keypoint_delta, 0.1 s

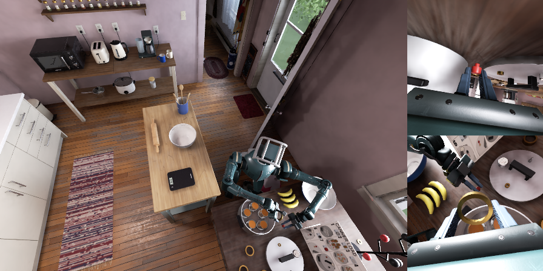R 601 1335 198, 58 79 -22, -35 0 -94, 67. L 708 1497 145, -70 64 -31, 42 2 -91, 18. Base. Camera 1565, 4 83 55, 100 -4 0

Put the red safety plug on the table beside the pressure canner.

R500500500496500491503500509 L493525500487491510497492495 B500500500
